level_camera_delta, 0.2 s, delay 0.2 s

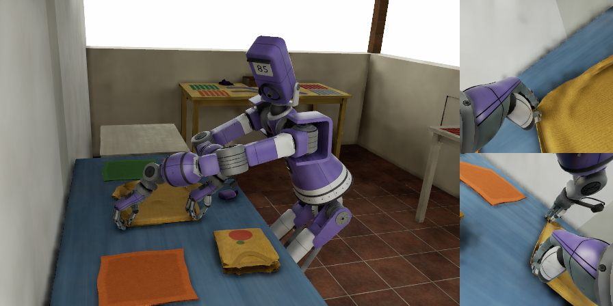R -85 746 1411, -6 100 -2, -95 -6 -32, 0, tips 16 46 119, 20 59 124, 4 60 123, -12 60 122. L -340 747 1335, 0 100 0, 96 0 27, 0, tips 16 -44 120, 21 -59 124, 4 -59 123, -12 -59 122. Base. Camera 1560, 1 32 95, 100 -5 0

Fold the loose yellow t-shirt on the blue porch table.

R498504499500500499500t502514495i500486496m500495499r500495500 L503505500500500499500t502486494i500514496m500506499r500504500
